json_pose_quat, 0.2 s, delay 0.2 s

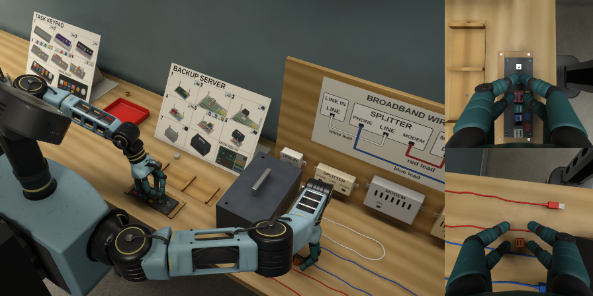R 425 -474 842, -41 -4 -91, -12 99 1, 26, tips 19 -21 131, 19 21 131, -19 21 131, -19 -22 131. L 399 19 857, 0 -41 -91, -100 1 0, 0, tips 19 8 130, 19 -6 130, -19 -14 132, -19 14 131. Base. Camera -215 -634 1872, 61 39 -69, 54 -84 0
{"right": {"position": [0.425, -0.474, 0.842], "rotation": [0.209, 0.057, -0.976, 0.009], "gripper": 0.026, "thumb": [0.019, -0.021, 0.131], "index": [0.019, 0.021, 0.131], "middle": [-0.019, 0.021, 0.131], "ring": [-0.019, -0.022, 0.131]}, "left": {"position": [0.399, 0.019, 0.857], "rotation": [0.148, 0.687, -0.696, 0.148], "gripper": 0.000, "thumb": [0.019, 0.008, 0.130], "index": [0.019, -0.006, 0.130], "middle": [-0.019, -0.014, 0.132], "ring": [-0.019, 0.014, 0.131]}, "base": [0.000, 0.000, 0.000]}

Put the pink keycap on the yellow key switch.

{"right": {"index": [0.019, 0.022, 0.131], "middle": [-0.019, 0.022, 0.131], "ring": [-0.019, -0.021, 0.131]}, "left": {"position": [0.399, 0.020, 0.850], "rotation": [0.143, 0.690, -0.694, 0.149], "thumb": [0.019, 0.006, 0.130], "index": [0.019, -0.003, 0.129], "middle": [-0.019, -0.007, 0.130], "ring": [-0.019, 0.008, 0.129]}}
